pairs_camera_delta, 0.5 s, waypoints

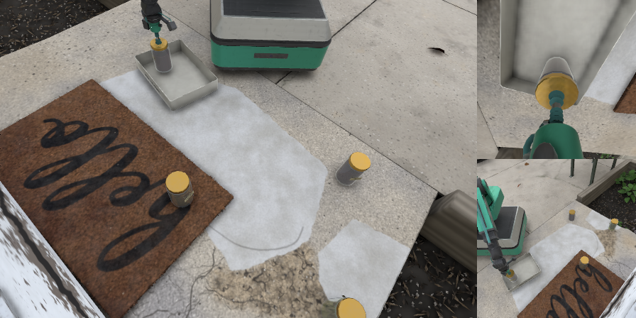R -313 -456 1021, -7 50 86, -36 80 -49, 0. Camera 813, 7 -50 -86

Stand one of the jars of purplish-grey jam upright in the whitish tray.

position x=-1 y=+9 z=+15 rotation rx=-0.1 ry=+0.0 rz=-0.1 grip=+40
